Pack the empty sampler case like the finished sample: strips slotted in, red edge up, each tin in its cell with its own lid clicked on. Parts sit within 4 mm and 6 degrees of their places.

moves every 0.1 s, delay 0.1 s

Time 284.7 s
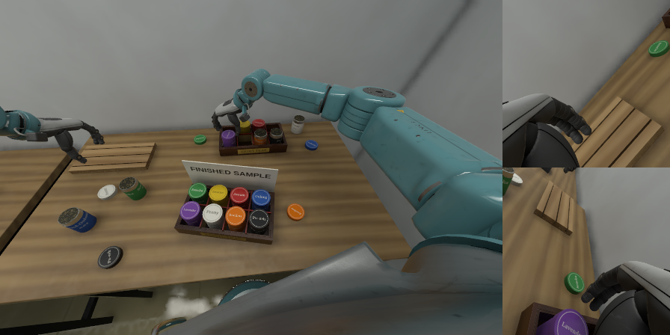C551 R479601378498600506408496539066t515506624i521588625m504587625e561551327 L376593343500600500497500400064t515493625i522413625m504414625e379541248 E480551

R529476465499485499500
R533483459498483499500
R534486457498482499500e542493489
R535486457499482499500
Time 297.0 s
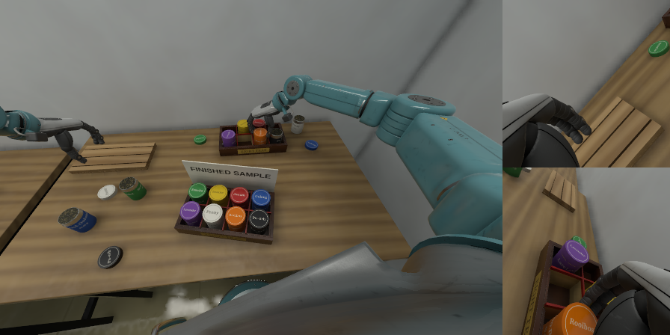C551 R510608383498600501409498541046t515515624i521576625m504576625e582552323 L376593343500600500497500400064t515493625i522413625m504414625e379541248 E480551

hold
hold
R499502500
R499504500500500501500t502528494i500482497m500491498
R500505500t501510499i500494499m500497499
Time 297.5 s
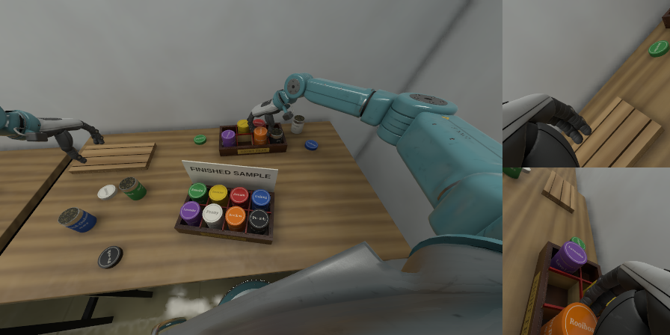C551 R510608383498600501409498541046t515515624i521576625m504576625e582552323 L376593344500600500497500400064t515493625i522413625m504414625e379541248 E480551

R500505501t500499500i500501500m500501500
Rt500499500m500501500
Rt500499500i499502500m500502500
R500501499t500499500i500502500m500502500
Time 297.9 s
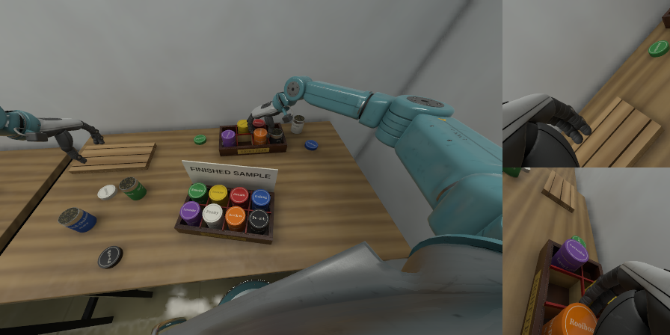C551 R510609383497600501409497541050t515512624i521578625m504578625e582553323 L376593344500600500497500400064t515493625i522413625m504414625e379541248 E480551

Rt500495500i500506500m500506500
Rt501492500i500508500m500508500
Rt501495500i500506500m500506500
Rt501499500
